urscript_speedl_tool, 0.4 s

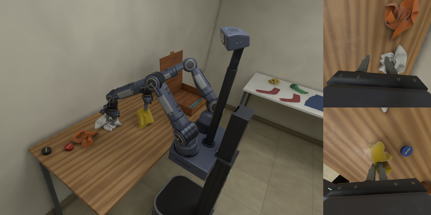R -31 839 1237, 1 100 0, -31 0 95, 9. L -264 854 1064, -14 98 10, -80 -17 58, 44. Base. Camera 1006, 6 55 83, 99 -11 0

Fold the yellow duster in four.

speedl(in_tool([0.000, 0.029, -0.006, -0.01, 0.00, -0.71]), a=5) # right
rq_move(244) # right
speedl(in_tool([0.000, 0.000, 0.000, 0.00, 0.00, 0.00]), a=5) # left
rq_move(154) # left
set_base([0.000, 0.000, 0.000])
